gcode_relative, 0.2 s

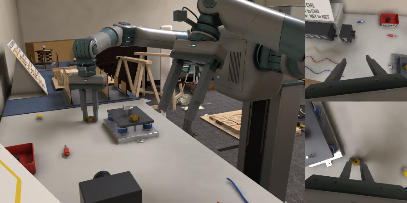R 706 -57 15, 0 0 -100, 90 -43 0, 29. L 572 399 170, 45 15 -88, 30 -95 0, 80. Base. Camera 842 933 371, -35 -89 -29, -93 37 -1

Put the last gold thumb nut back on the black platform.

T1 G91 G1 X0.0 Y0.0 Z0.0 A0.0 B0.0 C0.0 S0.0
